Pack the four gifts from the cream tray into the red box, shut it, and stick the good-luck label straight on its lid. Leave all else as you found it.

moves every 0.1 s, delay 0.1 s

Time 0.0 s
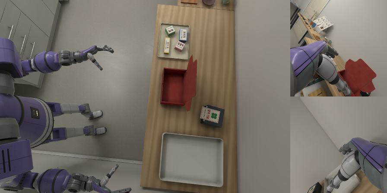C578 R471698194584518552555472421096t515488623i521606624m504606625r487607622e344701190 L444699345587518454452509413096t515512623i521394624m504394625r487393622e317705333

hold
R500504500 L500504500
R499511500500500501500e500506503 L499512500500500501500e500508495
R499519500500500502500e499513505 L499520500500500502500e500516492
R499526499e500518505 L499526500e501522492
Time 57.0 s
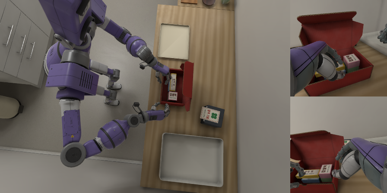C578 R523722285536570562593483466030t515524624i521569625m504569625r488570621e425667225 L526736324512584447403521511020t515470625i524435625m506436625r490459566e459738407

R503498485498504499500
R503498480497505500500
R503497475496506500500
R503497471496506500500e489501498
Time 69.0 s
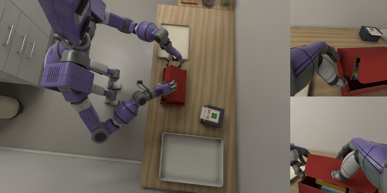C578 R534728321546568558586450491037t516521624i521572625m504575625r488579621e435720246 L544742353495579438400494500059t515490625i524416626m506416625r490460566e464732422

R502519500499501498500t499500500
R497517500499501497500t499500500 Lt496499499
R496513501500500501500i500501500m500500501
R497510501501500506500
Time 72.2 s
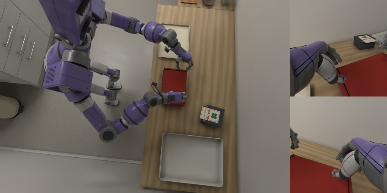C578 R553733303548583528588455484030t515524624i521569625m504570625r487569622e448714248 L558735347505585447403517518040t515481624i523426625m506426625r490460566e475725417

R527508477488510491500t500500501i500500501m500499500
R527508477489510491500t500504499i500498500m500497500
R528509476489510491500t499487504i500507502m500502502
R528509476488510491500
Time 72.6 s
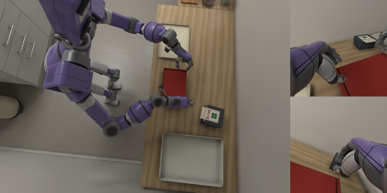C578 R564736293559580509580443481012t516537622i521562624m504565624r487567622e452719255 L559735347505585447403517518040t515481624i523426625m506426625r490460566e475725417

R527509477488509491500
R524509479489509492500
R520507483491507493500
R511504491495504496500
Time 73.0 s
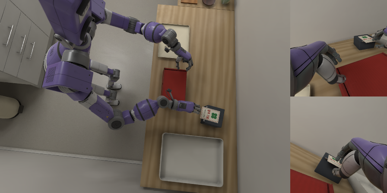C578 R577740282570570486568429481023t515528624i521566625m504566625r487567622e457724265 L559735347505585447403517518040t515481624i523426625m506426625r490460566e475725417

R504501496
hold
hold
R508503498
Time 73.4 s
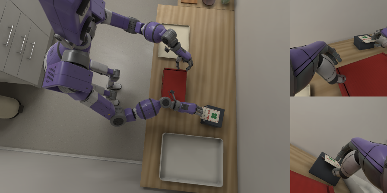C578 R580740279571567481565426482023t515528624i521566625m504566625r487567622e458724268 L558735347505585447403517518040t515481624i523426625m506426625r490460566e475725417

R517505495
R521505495e518491512
R519505495e516491511
R512503497e510495508
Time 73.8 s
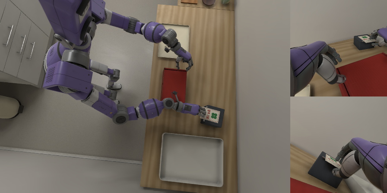C578 R586742277571567480565426482023t515528624i521566625m504566625r487567622e463722272 L559735347505585447403517518040t515481624i523426625m506426625r490460566e475725417

Re504499503
hold
Rt500503500i500498500m500497500r500497500
Rt500506500i500495500m500495500r500494500
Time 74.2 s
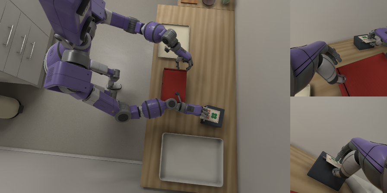C578 R589743277571567481565426482023t515528624i521566625m504566625r487567622e465721274 L558735347505585447403517518040t515481624i523425625m506426625r490460566e475725417

Rm500495500
Rt500505500i500495500m500495500r500494500
Rt500504500i500495500m500495500r500494500
Rt500504500i500495500m500495500r500494500
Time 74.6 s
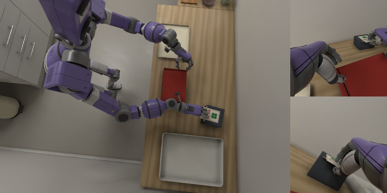C578 R589743277571567481565426482013t515533624i521562625m504561626r487561622e465721274 L559735347505585447403517518040t515481624i523425625m506426625r490460566e475725417

Rt500504500i500495500m500494500r500494500
Rt500504500i500495500m500494500r500495500
Rt500505500i500495500m500499499
Rt500504499i500498499m500497498r500496499
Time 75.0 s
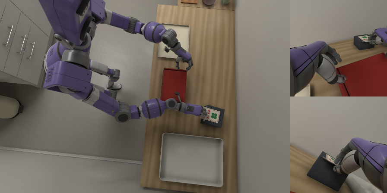C578 R589742277572567480565426482005t515536625i521556626m504556627r487553622e465721273 L558735347505585447403517518040t515481624i523426625m506426625r490460566e475725417

Rt501509497i500496498m500496498
Rr500498499
R499500500t501510497i500496499m500495499 L500500499t500496500i500502500m500503500
R495494501i500495498r501497499 L497499497t500494500i500504500m500505500
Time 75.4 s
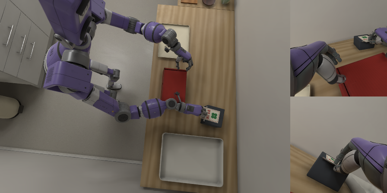C578 R589742277572567480565426483002t515537625i521554625m504555626r487552622e465721273 L558735347505585447403517518040t515481624i523425625m506426625r490460566e475725417

R490486502t501509497i499494498m500494498 L493497494i500504500m500505500
R484476504t500509497i499493497 L491496493t500495500i500504500m500505500
R482470505t500509497 L491495493i500504500
R483467506t501510497i500493498e491494480 L491496493t500499500i501500500m500501500
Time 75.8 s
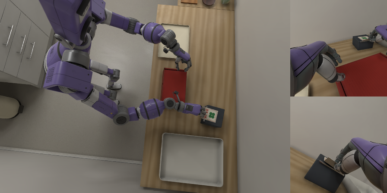C578 R585737277572567480565426482000t515541624i521553625m504552626r488549621e462721269 L556734345505585447403517518029t515475624i523430625m506432625r490460566e474726417

R482466508t501511496e492492481 L492497494t500494499i500502500m500503499r500500499
R477468513500499499500t501512496i499492497m501496498r500499500e491494483 L495498496t500499500i500499500m500501500r500501500
R474475520500498500500 L498499499t500495499i499503500m500503500r500500499
R472484528500497500500 Lt500502500i500502500m500499500r500500501
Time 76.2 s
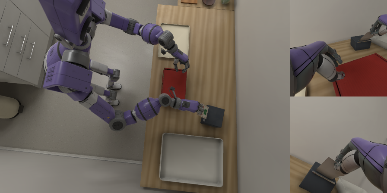C578 R576723281572567481564426483000t515541624i521552625m504552626r488549621e458719261 L553732342505585447403517518022t515470624i524432625m506435625r490460566e473727416

R473493534500496500500 Lm500499500
R472499536500496500500
R472500537500496500500 L500500500
R472501537500496500500e493509505
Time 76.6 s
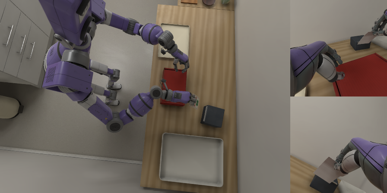C578 R564719294573567484565426486000t515542624i520553625m504552626r488548621e454722260 L553733343505585447403517518023t515472624i524434625m506434625r490460566e473727416

R473501537500496500500
R472501538500495500500
R472501537500495500500
R476501531500496500500
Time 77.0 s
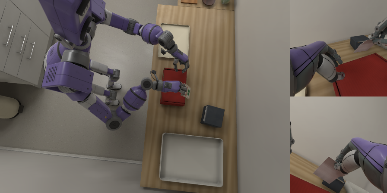C578 R552719310574567489566425490000t515542624i520553625m505552626r488548621e451726263 L553733342505585447403517518023t515472624i524434625m506434625r490460566e473727416

R481501525500497500500e498507509
R489500514e500503504
hold
R500500501
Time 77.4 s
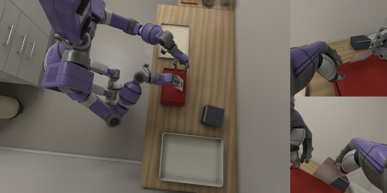C578 R544719320574567492566425493000t515542624i520553625m505552626r488548621e450730267 L553733343505585447403517518023t515472624i524434625m506434625r490460566e473727416

hold
R500501500
R498508500497498501500i500491497r500499499
R495515501494497501500
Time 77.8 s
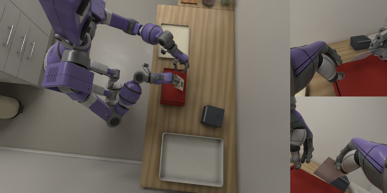C578 R544719320574567492566425493000t515542624i520553625m505552626r488548621e450730267 L553733342505585447403517518023t515472624i524434625m506434625r490460566e473727416

R493517501495497501500
R492516501
R490516501
R488518502 L500501498
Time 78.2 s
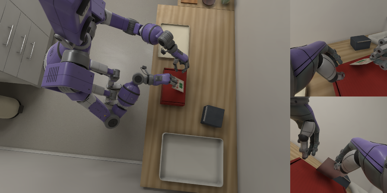C578 R541726321574567491567426500000t515541624i521552625m505552626r488547620e446731265 L553733342505585447403517518023t515472624i524434625m506434625r490460566e473727416

R488519502e488504499 L499502489500502500500
R490521501e489504499 L499504479500505500500
R493521500e489504500 L499506471500507500500
R496521500e491504502 L499508468499508500500
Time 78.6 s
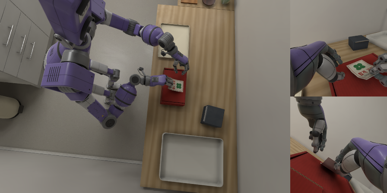C578 R536733321574567491567426500000t515541624i521552625m505552626r488547620e441733265 L553733338503585447404517521023t515472624i524434625m506434625r490460566e474727413

R498512501 L498509471499506500500
R499505501 L498513477500504500500
L499514484500503500500
L500514491
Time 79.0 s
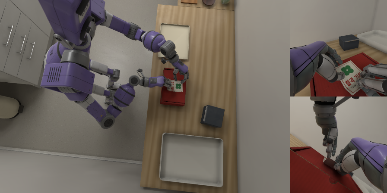C578 R535739321574567491567426500000t515541624i521552625m505552626r488548621e438734265 L552738326498585447406517529023t515472624i524434625m506434625r490460566e477726406

R501501500 L500513497
L500511500
L500510500
Ri499492496m500497498r501498499 Lt497502501
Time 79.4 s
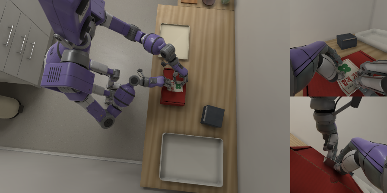C578 R535739322574567491567426500000t515541624i521552625m505552626r488549621e438734265 L552741324498584446406517531022t517471624i524434625m506434625r490460566e476727405

Lt497500500i500501500m500501500r500500499
Lt498495499i500503499m500503499r500500497
Lt498491498i499506499m500505499
Lt498492498i499504499r500500497
Lt498497499m499503500r500500497
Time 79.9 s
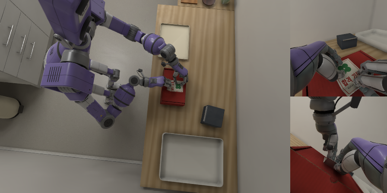C578 R535739321574567491567426500000t515541624i521552625m504552625r488549621e438734265 L552741324498584446406518531015t517466623i523437624m507435624r490460564e476727404

R501500499m500497500 Lt499510502i501495501m499498502r500500503
Lm499497502
hold
Lt498508502m499496502
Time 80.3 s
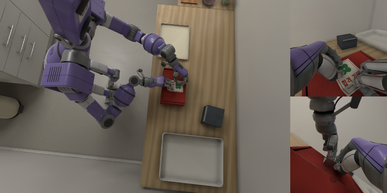C578 R535739321574567491567426500000t516541624i521552625m504552626r488549621e438734265 L553741324499584446407518530016t517466622i524435625m506436624r490460565e476727404

Lt498509502m499496503
R501501500t500506498i500496498m500499499r500498499 Lt497510502
Rt499500500i500499500m500500499r500499500 Lt497510502
Rt500499500i500501500m500501500r500501500 Lt497510502m500495503
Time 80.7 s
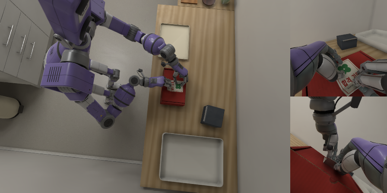C578 R535739321574567491567426500000t516541624i521552625m504552626r488549621e438734265 L552741324499584446407518530019t517469623i524434625m506435624r490460566e476727404

Rt500498500i500502500m500502500r500502500 Lt496511502
Rt500498500i500502500m500503501r500503500 Lt496511502
Rt500497500i500503500m500503500r500503500 Lt495512502m500494503
Rt500491500i500507500m500509500r500509500
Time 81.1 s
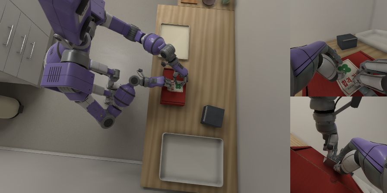C578 R535739321574567491567426500001t516539624i521554625m504555626r488551621e438734265 L552741324499584446406518530020t517470624i524434625m506435625r490460566e476727404

Rt500490500m500507499r500510500 Lt495513502m500493503
Rt499491500 Lt494513502
Rt499494500 Lt494513502m501494502
R498499500i500501501 Lt494514502m501494502
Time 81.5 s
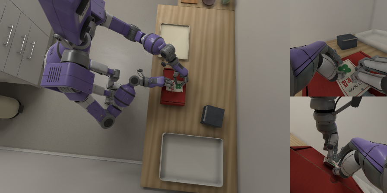C578 R535739321574567491567426500017t516530624i521561625m504562626r488561621e438734265 L553741324499584446406518530021t517470624i524434625m506434626r490460566e476727404

R492498500 Lt493514502
R486498501t499500500 Lt493513501m500499500
R482498502 Lt491511500m499504498
R480497500t499501500 Lt489507500m499505498
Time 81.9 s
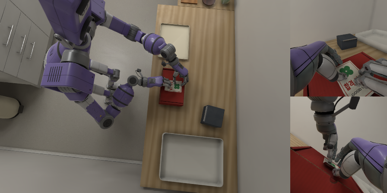C578 R532739321574567491567426500019t515527624i521562626m504562625r488562621e436734264 L552741324497584446406517531033t520480626i524434625m507429627r490460566e476727404

R479495497t499502500 Lt488501499
R481492489t498497500i500505500m500504500r499505500e488493484 L498510501t487495499
R485488479t497496499e489487476 L495507501t487489499
R491486469502499503500e490479468 L491506500t485487499
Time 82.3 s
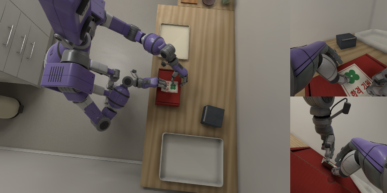C578 R525737319574567491567426500022t517527625i521564626m504564625r488564621e432734261 L551741323496584446406516531036t522485626i524434625m506434625r490460566e476727404

R498485461506498507500t499500500e491469459 L487506500t485488498
R503486460510497510500t501502500e494461458 L485507500t485490497
R506487463512496512500 L484507500t487494497
R507489468512495513500 L483507500
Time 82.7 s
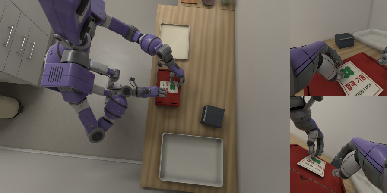C578 R524732305568573498573432496025t514526624i521567626m504566625r487567621e428722246 L547740323497584446406517531021t514470624i524434625m506434626r490460566e473729405

R507491470512495514500 L483506501t493504500
R507491470512495514500 L483506500t494508501
R507491471513496513500 L482506499t495512502
R507491470513496513500 L485506499t497514503
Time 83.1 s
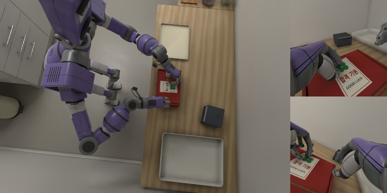C578 R526727291550585518587451491024t515527624i521567626m504566625r487567621e427704233 L539741322498584446406518530012t506461620i524434625m506433626r490460566e469732407

R507492470513495514500 Lt498517504
R507492471512495513500 Lt500518505
R507492472511496512500 Lt501520505
R505494479509498508500 Lt502520504
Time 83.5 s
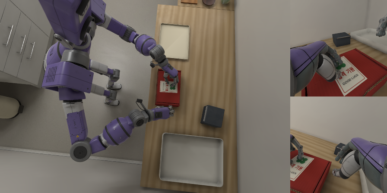C578 R529724280532588536595470490024t515527624i521567626m504566625r487567621e425689227 L537741322498584446406518530016t508465622i524434625m506433626r490460566e468733407

R503497491505499504500 Lt504520504
Lt505520503
Lt504518502
R500501500 Lt501516501
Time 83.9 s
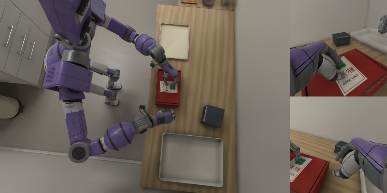C578 R530723276526587542597476490024t515527624i521567626m504566625r487567621e426686227 L537741322498584446406517531024t515473625i524434625m506433626r490460566e468733407

L498503499
L498497499t496510501
R500500500 L498485503500499500500t495507500
L500471508t496500500
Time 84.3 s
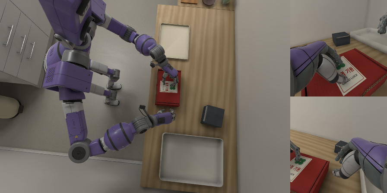C578 R530723276526587542597476490024t515527624i521567626m504566625r487567621e426686227 L536740322497585447406516531037t517486626i524434625m506433626r490460566e468733407

L502469521499497500500t499489499e509491514
L503477538499495501500t500487499
L503486551499494502500
L503490554498493502500t500495499
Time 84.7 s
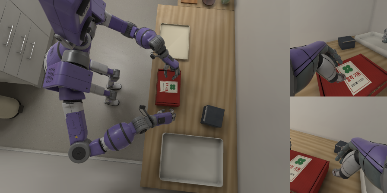C578 R530723276526587542597476490024t515527624i521567626m504566625r487567621e426686227 L537729334500584445405516525027t515476625i524434625m506433626r490460566e470731413

L504491554499493501500
L504491554499493501500
L504491550499494502500
L503492544499495502500
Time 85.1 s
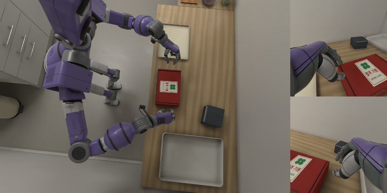C578 R530723276526587542597476490024t515527624i521567626m504566625r487567621e426686227 L538725357504583444402515515024t515473624i524434625m506433626r490460566e465729428

L502495529499496501500
L501498514
hold
hold
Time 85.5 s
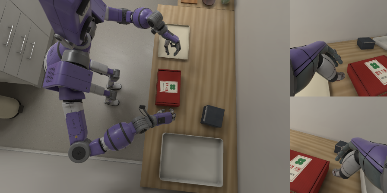C578 R530723276526587542597476490024t515527624i521567626m504566625r487567621e426686227 L539723367506582443401514510024t515473624i524434625m506433626r490460566e461727436

hold
L500500500
hold
hold
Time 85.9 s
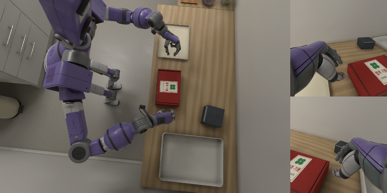C578 R530723276526587542597476490024t515527624i521567626m504566625r487567621e426686227 L539723367506582443401514510024t515473624i524434625m506433626r490460566e461727436

hold
hold
hold
hold
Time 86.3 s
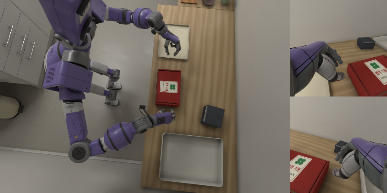C578 R530723276526587542597476490024t515527624i521567626m504566625r487567621e426686227 L539723367506582443401514510024t515473624i524434625m506433626r490460566e461727436

done
